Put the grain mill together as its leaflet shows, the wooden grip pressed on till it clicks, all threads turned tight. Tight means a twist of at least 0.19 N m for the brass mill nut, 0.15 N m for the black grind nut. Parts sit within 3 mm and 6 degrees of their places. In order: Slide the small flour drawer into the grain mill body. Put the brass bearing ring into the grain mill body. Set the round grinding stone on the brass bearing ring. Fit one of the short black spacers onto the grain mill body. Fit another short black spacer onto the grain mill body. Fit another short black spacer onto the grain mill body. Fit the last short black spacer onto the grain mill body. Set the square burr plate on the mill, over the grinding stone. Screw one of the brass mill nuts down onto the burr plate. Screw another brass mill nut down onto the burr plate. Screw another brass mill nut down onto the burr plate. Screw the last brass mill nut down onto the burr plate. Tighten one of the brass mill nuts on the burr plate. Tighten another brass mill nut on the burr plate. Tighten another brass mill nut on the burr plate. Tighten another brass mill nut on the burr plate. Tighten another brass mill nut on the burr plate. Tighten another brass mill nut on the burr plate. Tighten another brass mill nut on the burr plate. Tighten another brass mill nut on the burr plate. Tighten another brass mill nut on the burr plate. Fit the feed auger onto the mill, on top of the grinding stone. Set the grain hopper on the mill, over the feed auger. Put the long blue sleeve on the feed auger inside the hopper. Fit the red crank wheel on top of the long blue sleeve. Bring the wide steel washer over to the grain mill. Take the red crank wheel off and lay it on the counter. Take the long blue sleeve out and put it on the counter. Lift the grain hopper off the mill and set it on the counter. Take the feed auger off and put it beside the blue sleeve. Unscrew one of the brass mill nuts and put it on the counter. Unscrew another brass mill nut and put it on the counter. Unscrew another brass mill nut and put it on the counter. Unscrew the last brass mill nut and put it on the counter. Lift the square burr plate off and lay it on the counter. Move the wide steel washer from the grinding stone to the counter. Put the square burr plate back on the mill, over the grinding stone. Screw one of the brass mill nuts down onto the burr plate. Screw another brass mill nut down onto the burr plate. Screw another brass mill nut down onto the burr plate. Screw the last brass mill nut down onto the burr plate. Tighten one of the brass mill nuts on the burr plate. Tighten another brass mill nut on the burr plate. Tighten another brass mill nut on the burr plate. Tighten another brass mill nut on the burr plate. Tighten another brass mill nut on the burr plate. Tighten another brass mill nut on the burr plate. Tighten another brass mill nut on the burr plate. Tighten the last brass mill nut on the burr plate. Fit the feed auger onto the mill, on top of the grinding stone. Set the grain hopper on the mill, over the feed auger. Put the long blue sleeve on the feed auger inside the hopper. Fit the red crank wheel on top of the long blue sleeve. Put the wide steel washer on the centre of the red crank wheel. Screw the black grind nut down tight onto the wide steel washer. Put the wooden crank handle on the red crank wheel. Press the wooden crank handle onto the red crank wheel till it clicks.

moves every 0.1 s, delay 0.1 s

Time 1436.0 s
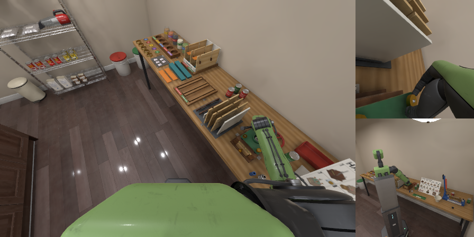C558 R628669338545588486529500596010t515530625i515566626m507543574r490540566e596618248 E500558

Rt500509497i501492498
Rt502521493i503481493m500500498r500500498
Rt503533486i505471486m500500497r500500497
Rt504534485i506470486m500500497
R500499500501504502500t504534485i505470486m500500497r500500497
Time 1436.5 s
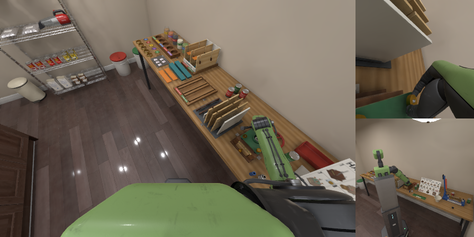C558 R628669338545588487529500596007t515531624i516563625m507544572r490540564e596618248 E500558

R501499501502511505500m500500497r500500497
R502499501503516507500m500500497
R502499501503517507500t506534485m500500497r500500497
R502499500504518507500
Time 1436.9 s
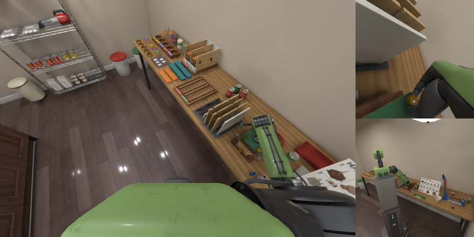C558 R629669338536592483544500590007t512531624i516563625m507544568r490540560e596618250 E500558

R502499500504518507500m500500497r500501497
R503499499504518506500
R503499499505518506500t512535485i505472487m500500497r500501498
R503499498505518506500
